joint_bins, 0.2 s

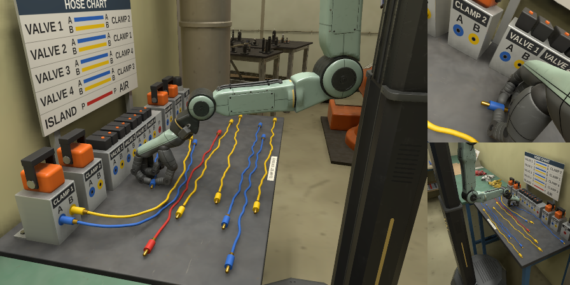R joints -12 -13 97 -2 -46 19, 482 113 -5, 1 17 -99, 100 -4 0, 0, tips 23 41 126, 25 68 128, 8 52 85, -13 48 76. Torso joints 830. Base. Camera 154 866 462, 19 -90 -39, -98 -21 0

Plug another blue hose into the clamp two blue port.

128 128 128 128 128 128 0 128 129 128 128 127 128 128 128 126 128 128 127 128 128 128 128
